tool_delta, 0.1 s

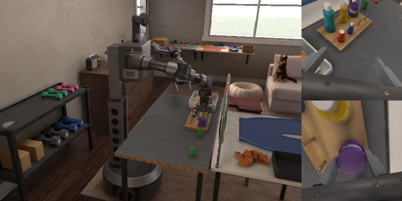R 392 834 1755, 0 100 0, 95 0 -32, 59. L 289 726 2103, 19 63 -75, -97 0 -24, 107. Base. Camera 906, 0 36 93, 100 -1 0

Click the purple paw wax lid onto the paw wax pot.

R499500507500500500490 L500499501500500500500 B500500500
